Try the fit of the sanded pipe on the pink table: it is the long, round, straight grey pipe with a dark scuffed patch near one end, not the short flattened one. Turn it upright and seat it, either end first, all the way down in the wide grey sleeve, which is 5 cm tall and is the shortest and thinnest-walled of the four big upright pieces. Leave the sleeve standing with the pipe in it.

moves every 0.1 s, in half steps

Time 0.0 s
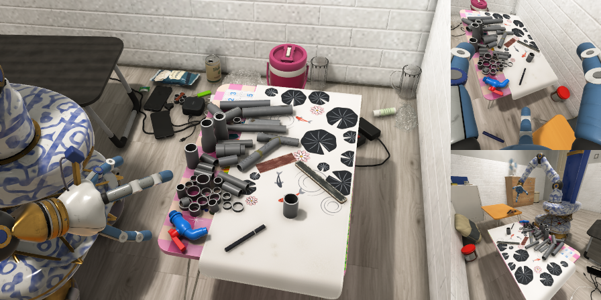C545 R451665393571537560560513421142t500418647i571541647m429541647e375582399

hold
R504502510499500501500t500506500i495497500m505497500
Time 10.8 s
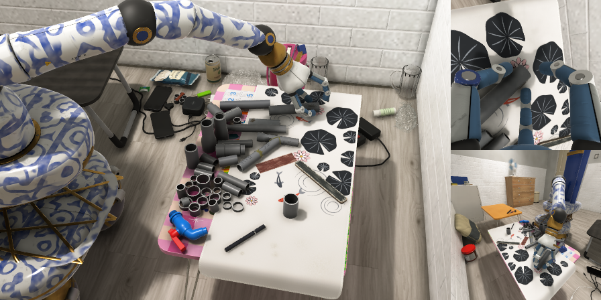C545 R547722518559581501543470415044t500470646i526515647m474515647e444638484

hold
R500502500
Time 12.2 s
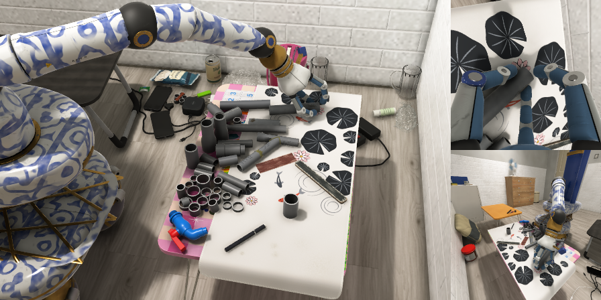C545 R547724518559581501543470415028t500477646i518510646m480512646e444639485

Rt500501500
hold
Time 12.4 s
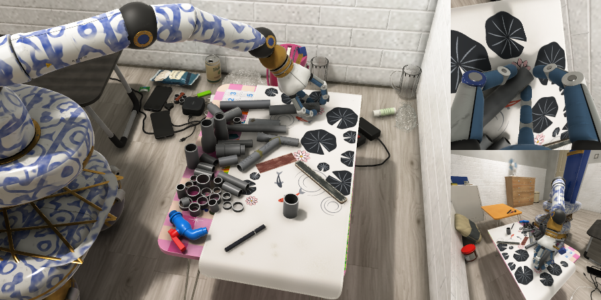C545 R547724518559581501543470415028t500477646i517510646m480512646e444639485

R500492500
R500484500
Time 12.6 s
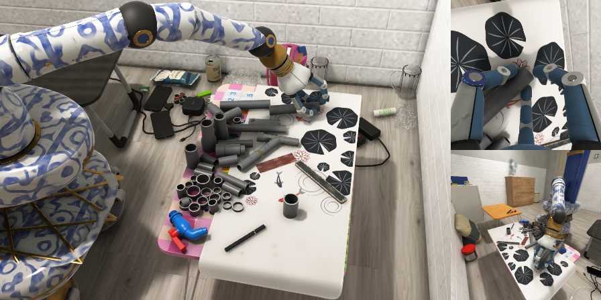C545 R547723518559581501543470415028t500477647i517510646m480512646e444639485

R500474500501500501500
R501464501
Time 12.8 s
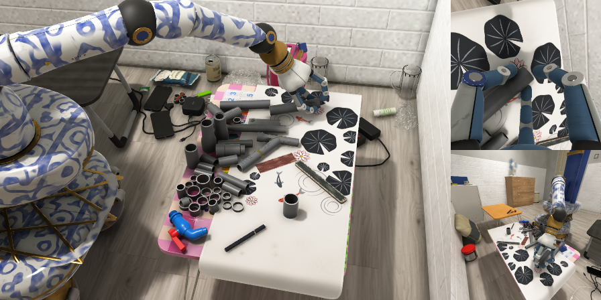C545 R547720518559581502543471414028t500477647i517510646m480512646e444637484

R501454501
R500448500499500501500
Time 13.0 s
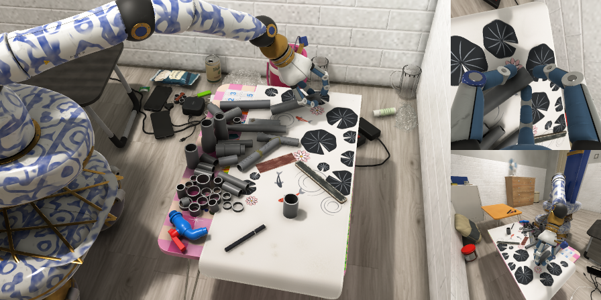C545 R547714518559581502543471414028t500477647i517510646m480512646e444634483

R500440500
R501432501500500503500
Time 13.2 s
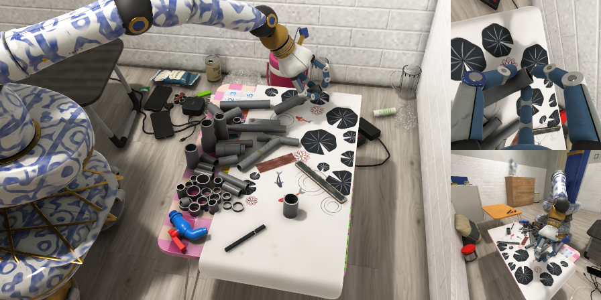C545 R547708518558581501543471415028t500477647i517510646m480512646e443630483

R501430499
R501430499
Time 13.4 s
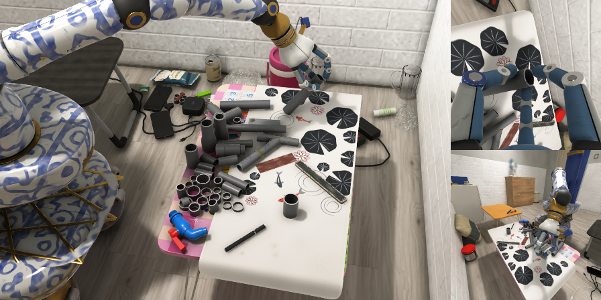C545 R547700518557582502543471414028t500477647i517510646m480512646e443626481

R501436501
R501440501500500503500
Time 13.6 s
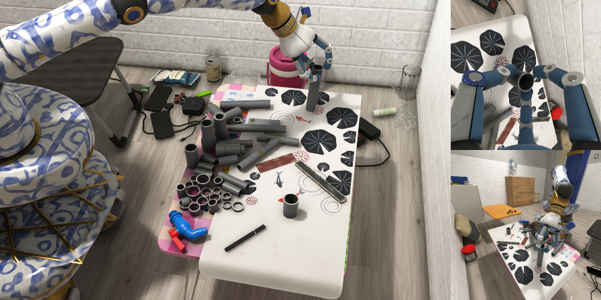C545 R547693518557582502543471415028t500477647i517510646m480512646e442622480

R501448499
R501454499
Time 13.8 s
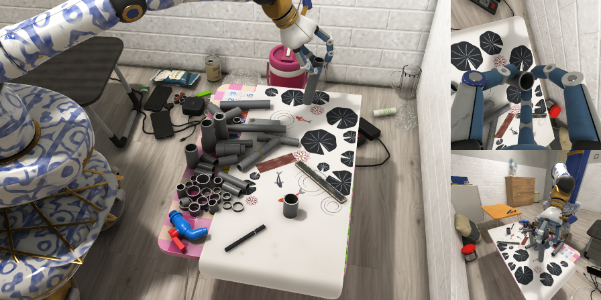C545 R547688518556583502544472414028t500477647i517510646m480512646e442620480

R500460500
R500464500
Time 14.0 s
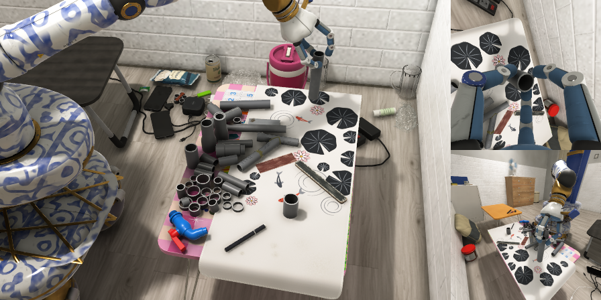C545 R547684518556583502544472414028t500477647i517510646m480512646e441619479

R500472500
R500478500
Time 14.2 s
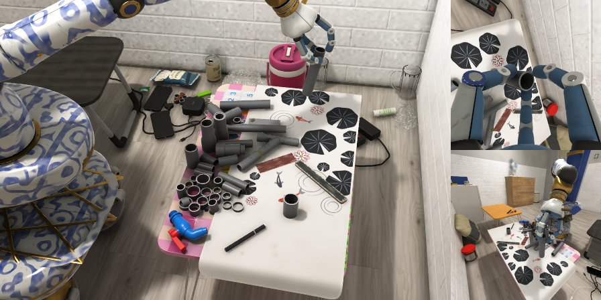C545 R547681518556583502544472414028t500477647i517510646m480512646e441618479

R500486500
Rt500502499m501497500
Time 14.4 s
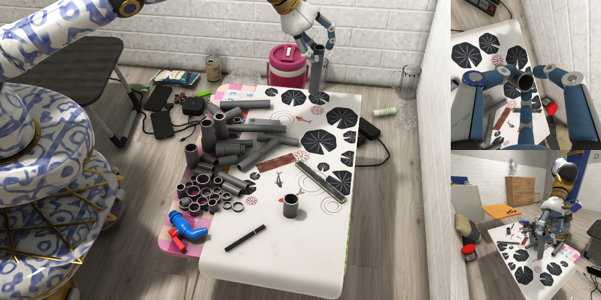C545 R547680518556583502544472414028t500477647i517510646m480512646e441617479

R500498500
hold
